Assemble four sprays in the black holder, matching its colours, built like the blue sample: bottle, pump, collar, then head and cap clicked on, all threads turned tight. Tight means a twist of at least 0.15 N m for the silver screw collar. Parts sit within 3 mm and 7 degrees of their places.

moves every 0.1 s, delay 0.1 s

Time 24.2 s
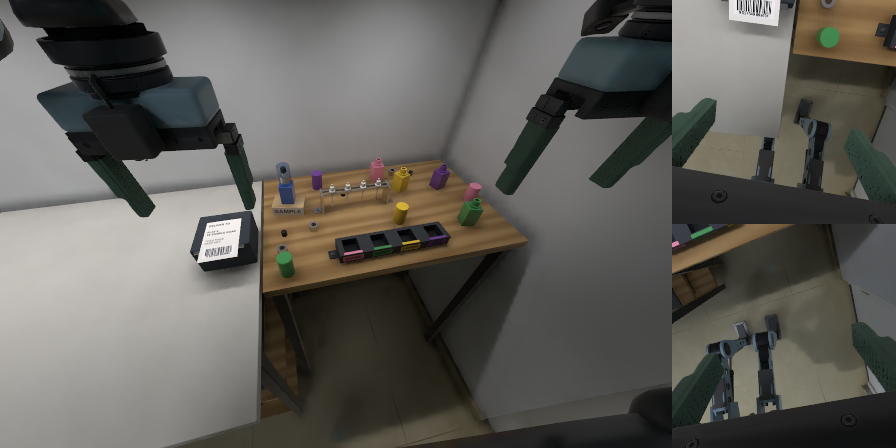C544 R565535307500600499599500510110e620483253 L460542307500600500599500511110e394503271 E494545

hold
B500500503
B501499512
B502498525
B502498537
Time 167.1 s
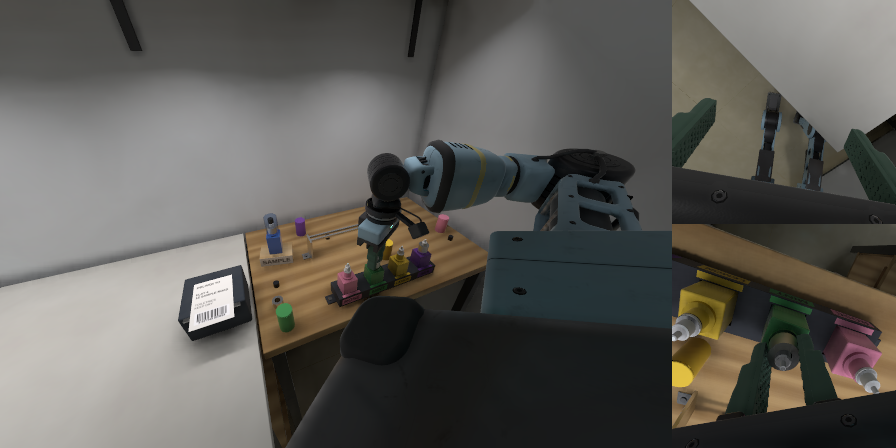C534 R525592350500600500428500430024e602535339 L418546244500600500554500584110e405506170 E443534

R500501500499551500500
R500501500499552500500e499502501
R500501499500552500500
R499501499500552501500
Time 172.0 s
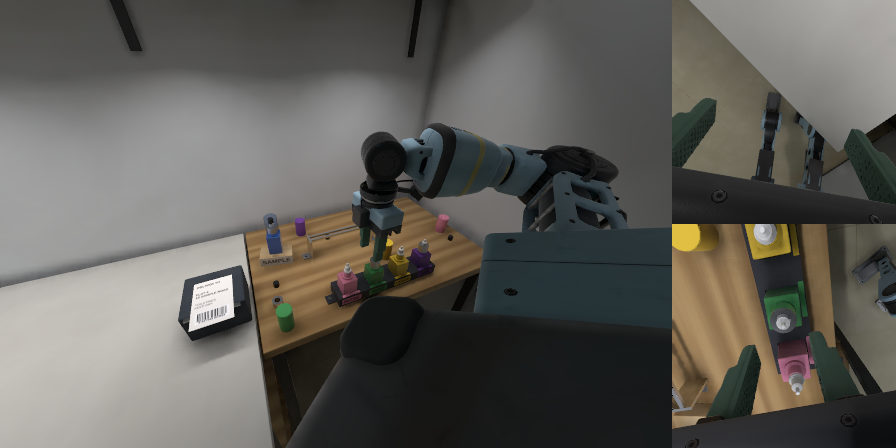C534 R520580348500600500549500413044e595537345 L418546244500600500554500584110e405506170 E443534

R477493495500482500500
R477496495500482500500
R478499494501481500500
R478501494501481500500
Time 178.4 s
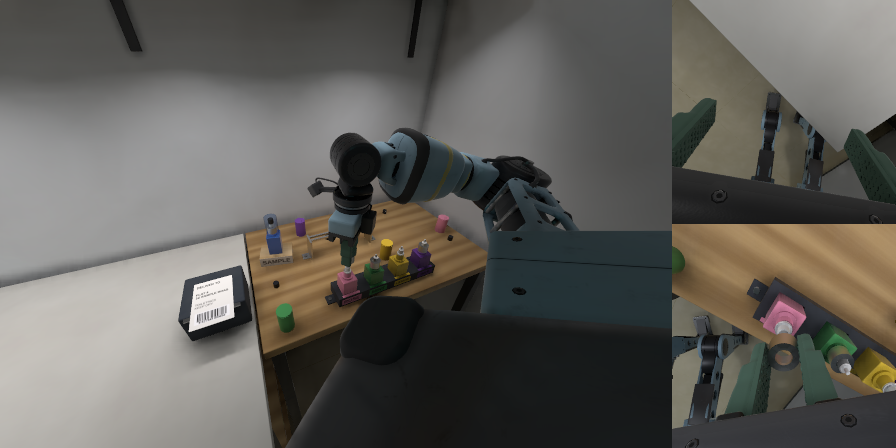C534 R509581342500600500538500593024e584543351 L418546244500600500554500584110e405506170 E443534

R499509501
R500512500
R500514500
R500514500
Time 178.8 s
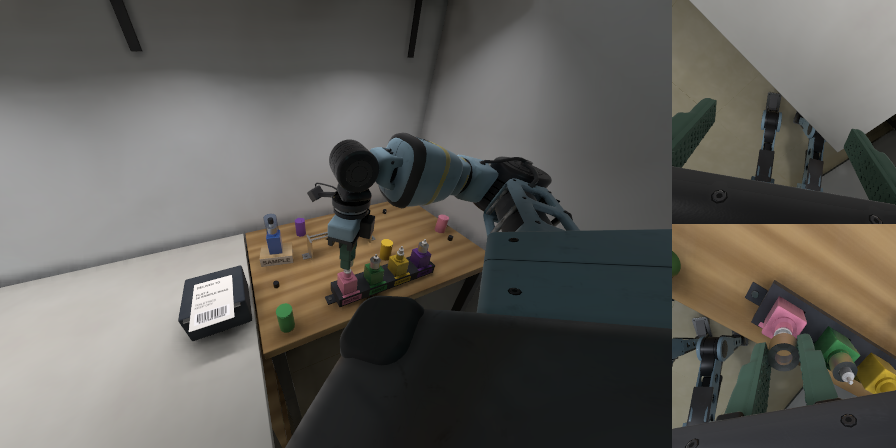C534 R509585342500600500538500593024e585543351 L418546244500600500554500584110e405506170 E443534

R500512500
R500508500
R500506500
R500504500
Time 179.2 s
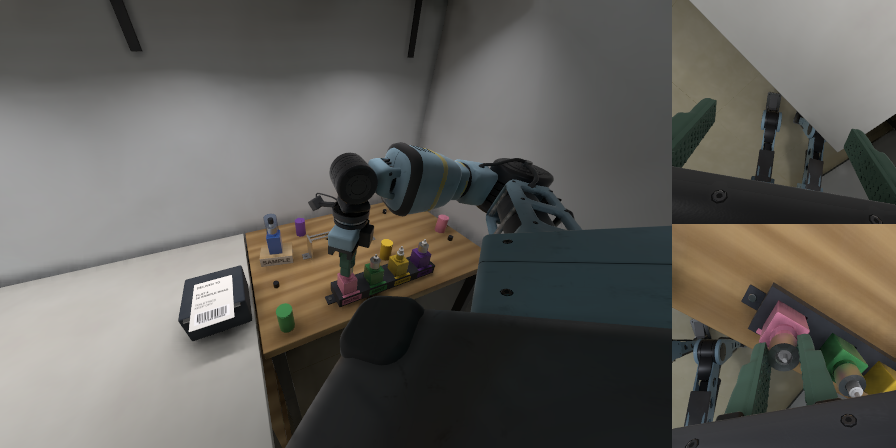C534 R509590342500600500538500593024e585543350 L418546244500600500554500584110e405506170 E443534

R500502500
hold
hold
R500501500499521500500
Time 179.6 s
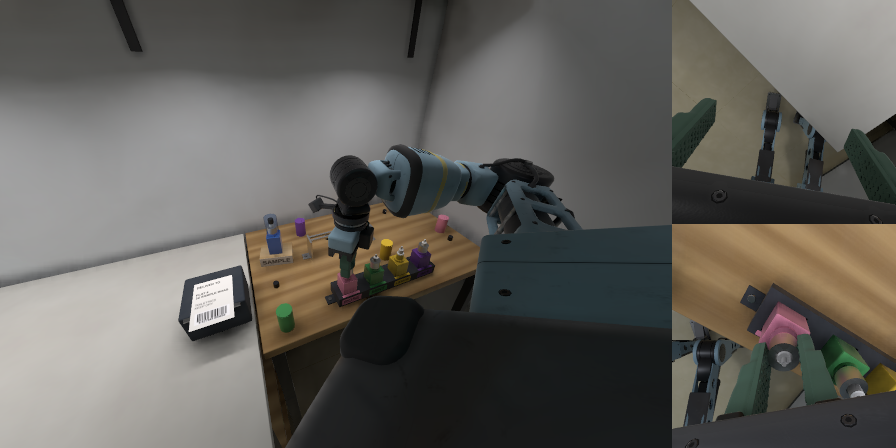C534 R509590342500600500538500593024e585543350 L418546244500600500554500584110e405506170 E443534

R500502500499542500500
R499502500500550500500
R499502500500551500500
R500502500500552501500
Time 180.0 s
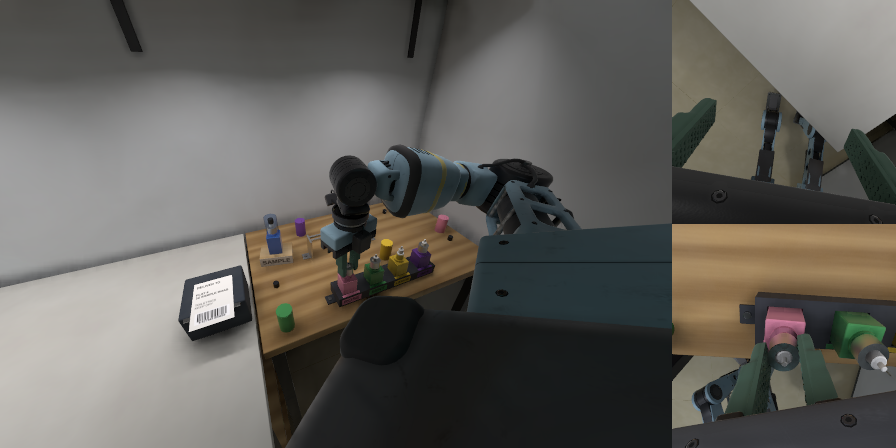C534 R509591343500600500587500548024e585543351 L418546244500600500554500584110e405506170 E443534

R500502500500552501500
R500502500500551500500
R499502500499551500500
R500502500499551501500
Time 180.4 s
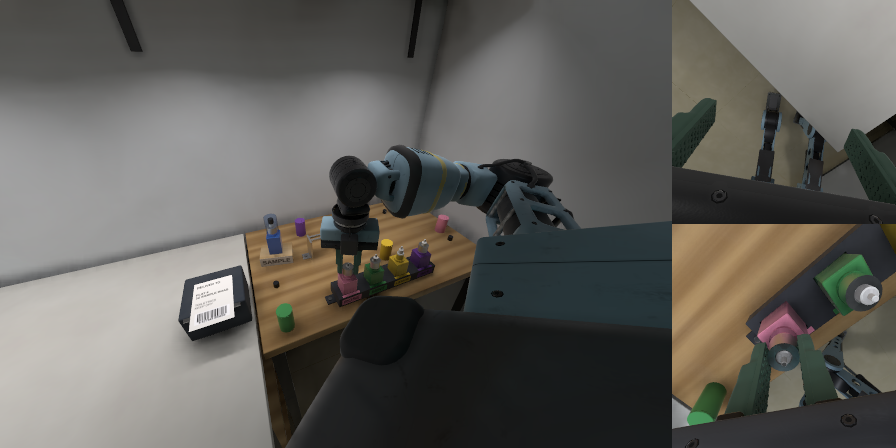C534 R509591343500600500597500475024e585543351 L418546244500600500554500584110e405506170 E443534

R500502500500552501500
R500502500500552500500
R500502500500548500500
R500502500500530501500
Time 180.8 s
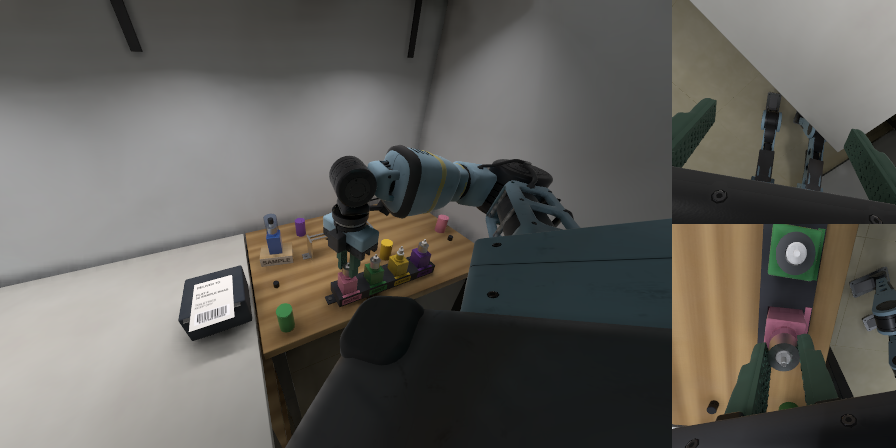C534 R509591343500600500553500415024e585544350 L418546244500600500554500584110e405506170 E443534

R500502500500511501500
hold
hold
R500500500
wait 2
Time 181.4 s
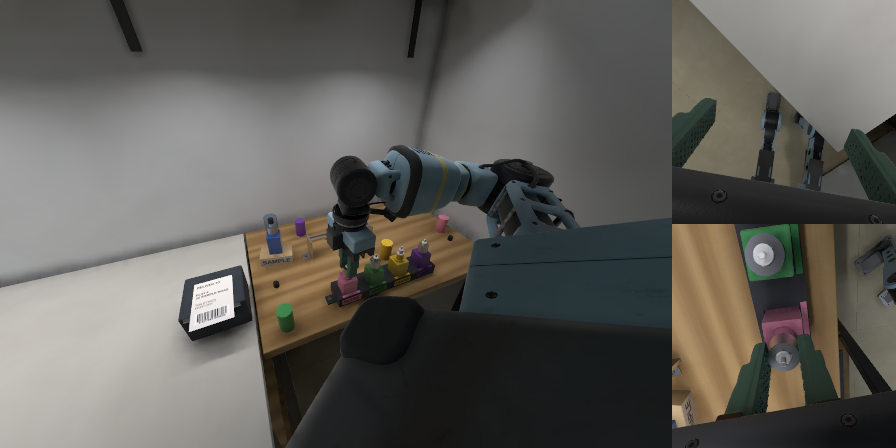C534 R509591342500600500545500411024e586543350 L418546244500600500554500584110e405506170 E443534

hold
R500500500500500500510
hold
hold
hold
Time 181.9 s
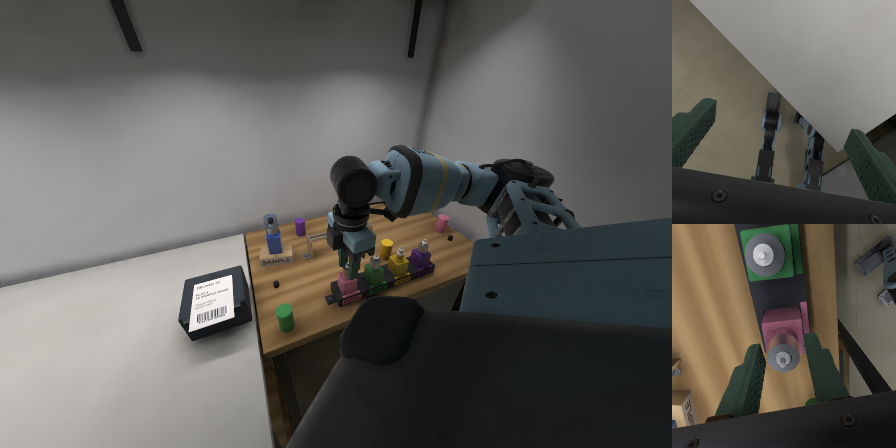C534 R509591342500600500545500411034e586543350 L418546244500600500554500584110e405506170 E443534

R500500500500499500500
R500501500500482500500
R500501500500460499500
R500501500500448499500
R499501500500445500500
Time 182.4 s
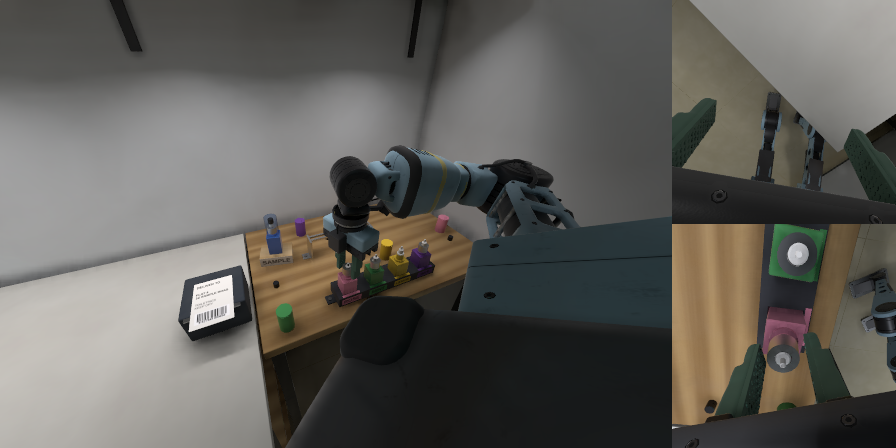C534 R509591342500600500582500443034e585544350 L418546244500600500554500584110e405506170 E443534

R500500500500445500500
R500499500501445500500
R500500500501445500500
R500500500500445500500
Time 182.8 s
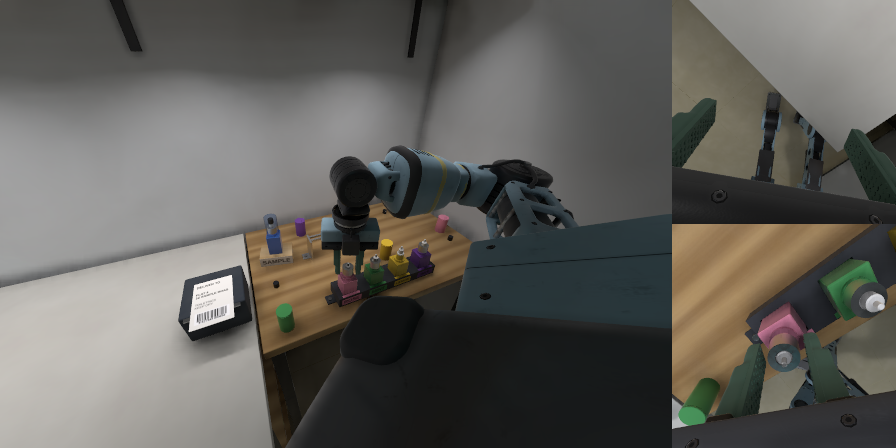C534 R509591342500600500598500521034e585544350 L418546244500600500554500584110e405506170 E443534

R500500500500445499500
R500500500500445499500
R500500500500446500500
R500500500500446500500
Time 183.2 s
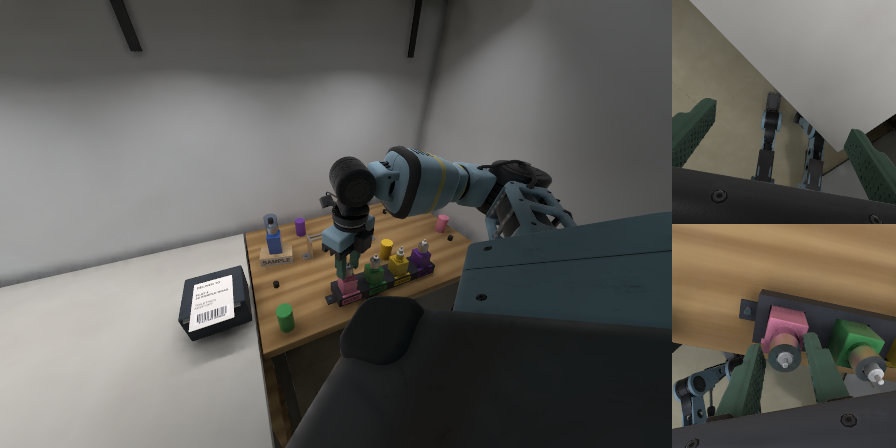C534 R509591342500600500551500586034e585544350 L418546244500600500554500584110e405506170 E443534

R500500500501445500500
R500500500501445500500
R500500500500445499500
R500500500500445499500
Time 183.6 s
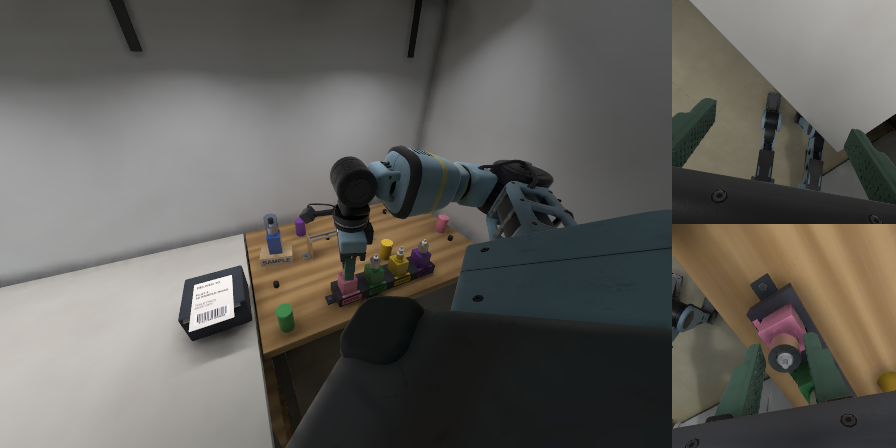C534 R509591342500600500472500596034e585544350 L418546244500600500554500584110e405506170 E443534

R500500500500445500500
R500500500500445500500
R500500500501445500500
R500500500501445500500
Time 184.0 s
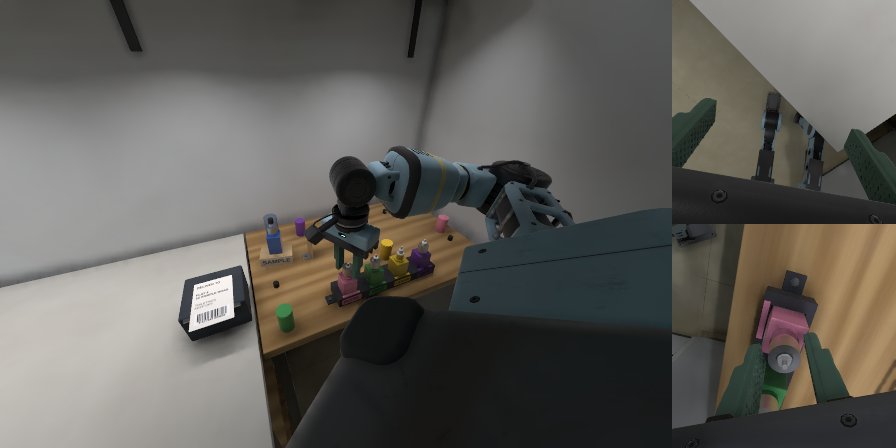C534 R509591342500600500411500545034e585544350 L418546244500600500554500584110e405506170 E443534

R500499500500445500500
R500500500500445499500
R500500500500445500500
R500500500500445500500
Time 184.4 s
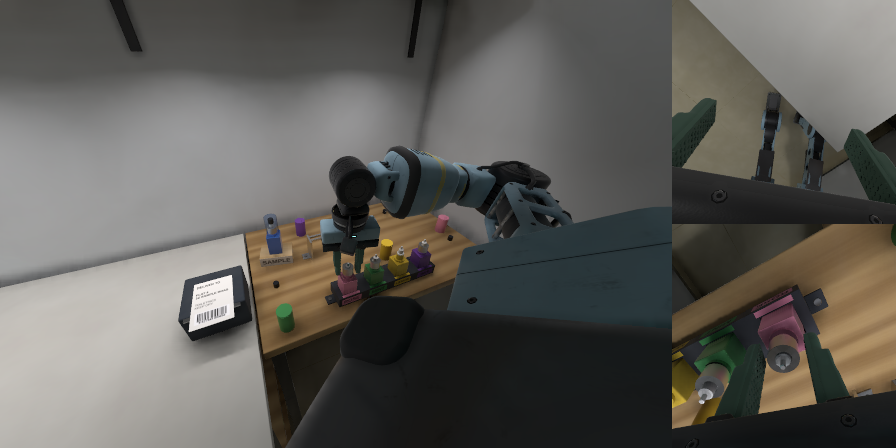C534 R509591342500600500406500465034e585544350 L418546244500600500554500584110e405506170 E443534

R501500500501446500500
R500500500501446500500
R500500500500445500500
R500500500500447500500
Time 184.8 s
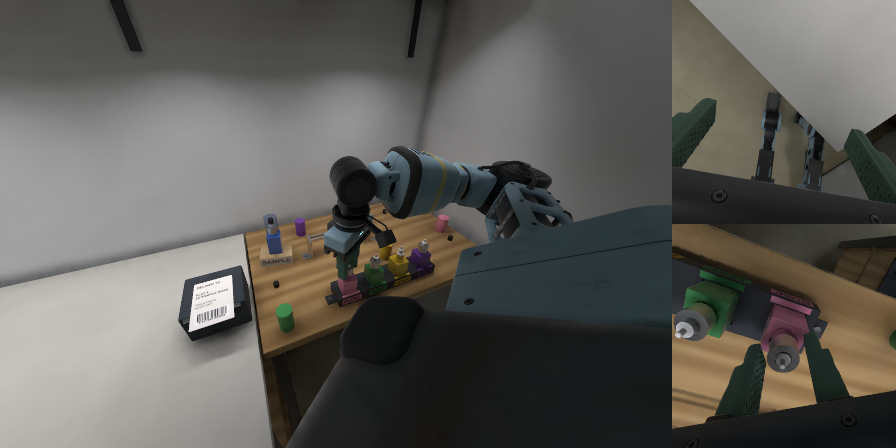C534 R509591342500600500462500408034e585544350 L418546244500600500554500584110e405506170 E443534

R500500500500463500500
R500500500500485500500
R500500500500497500500
R500500500500500500466
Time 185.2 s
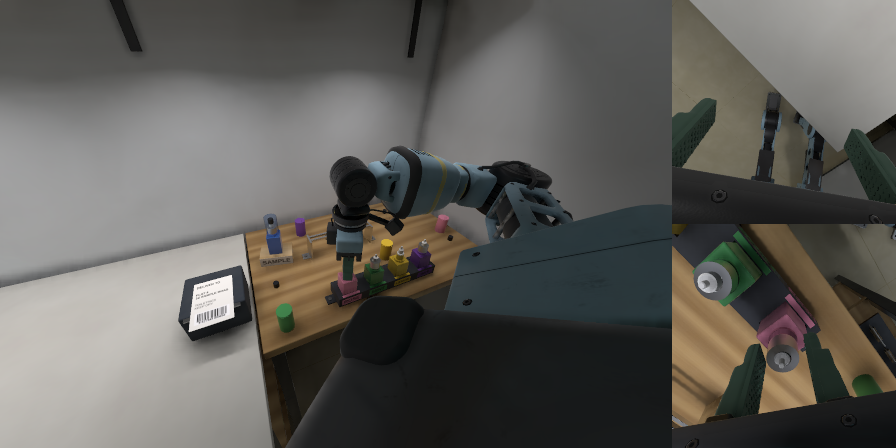C534 R509591342500600500494500400034e585544350 L418546244500600500554500584110e405506170 E443534

hold
hold
hold
R500500500500502500500
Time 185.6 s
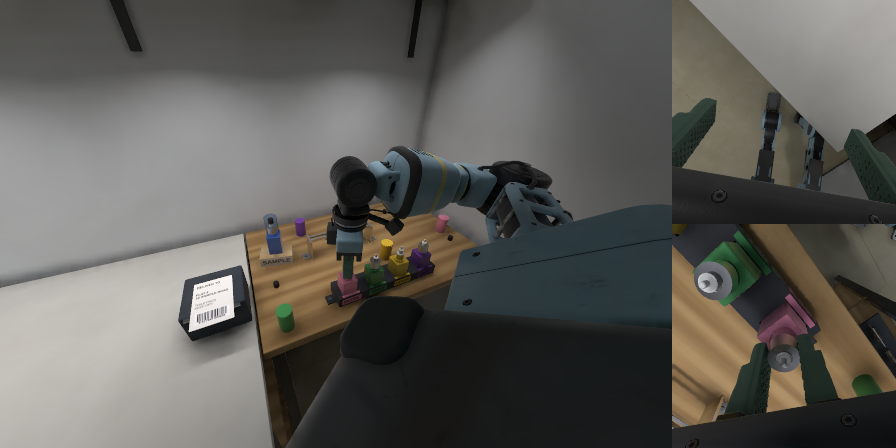C534 R509591342500600500494500400024e585544350 L418546244500600500554500584110e405506170 E443534

R500500500500519500500
R500500500500540500500
R500500500500551500500
R500500500500554500500e500497500 Le500501500
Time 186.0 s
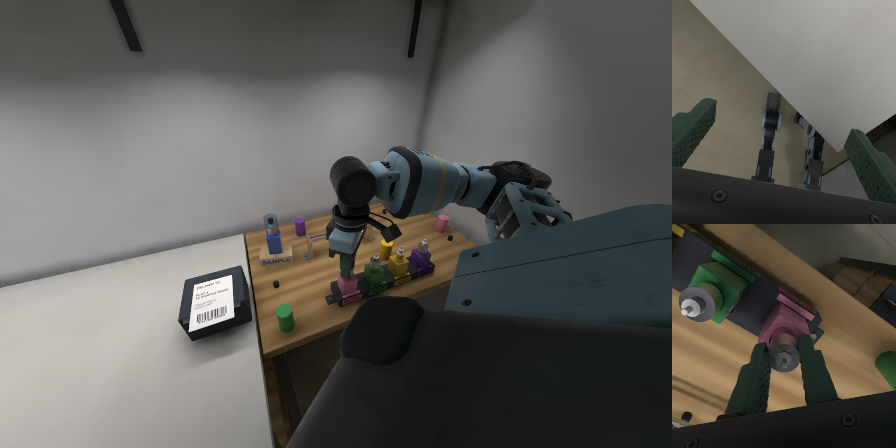C534 R509591342500600500447500415024e585544350 L418546244500600500554500584110e405506170 E443534

R500500500500555500500
R500500500500557500500
R500500500500556500500
R500500500500555501500
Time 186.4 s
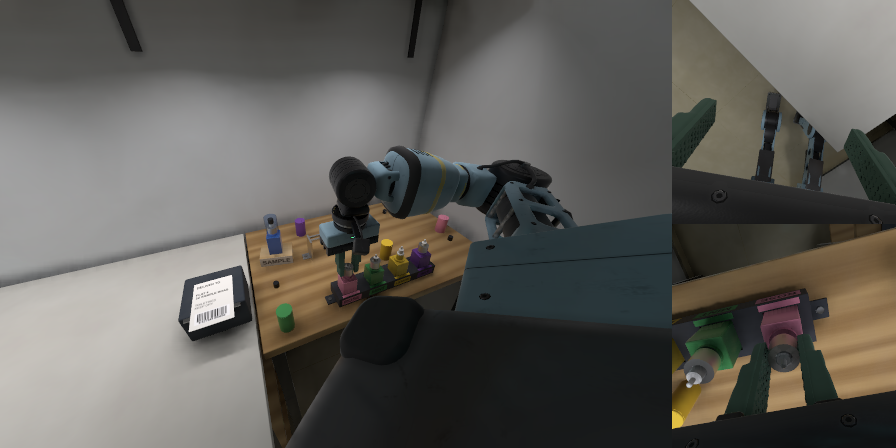C534 R509591342500600500402500481024e585544350 L418546244500600500554500584110e405506170 E443534

R500500500500555501500
R500500500499555500500
R500500500499555500500
R500500500500555500500
